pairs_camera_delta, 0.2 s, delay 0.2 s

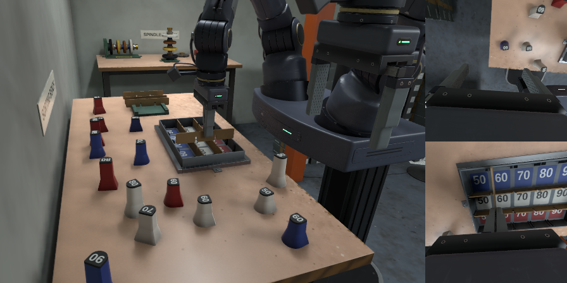R -12 -26 781, -5 91 42, -34 -41 85, 1. L 171 -27 412, -5 91 41, -35 -40 85, 110. Base. Camera 364, 5 -91 -41

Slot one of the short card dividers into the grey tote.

R: position x=+4 y=+3 z=-5 rotation rx=-0.4 ry=+0.0 rz=-0.1 grip=-1 | L: position x=+0 y=+0 z=+0
